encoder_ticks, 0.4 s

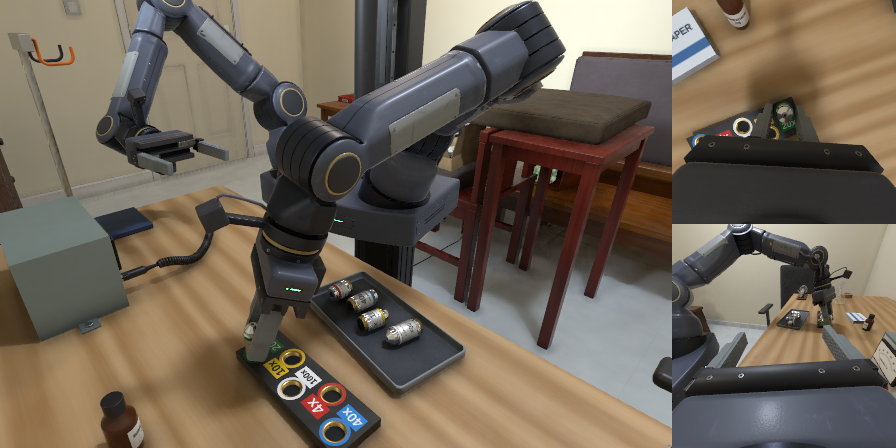R joints 11 37 4 105 65 76 36, 445 -44 150, -4 100 -7, 100 4 7, 110. L joints 34 48 44 76 136 -55 156, 618 268 38, 28 -23 -93, -62 -79 0, 32. Torso joints 362. Camera 861 565 370, -72 -53 -45, -59 81 -1
2178,2467,2088,3241,2788,2916,2458,110,2439,2588,2550,2912,3590,1424,3822,32,362

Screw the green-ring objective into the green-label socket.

2178,2467,2088,3241,2787,2917,2458,110,2279,2658,2459,2730,3548,1172,3844,32,362
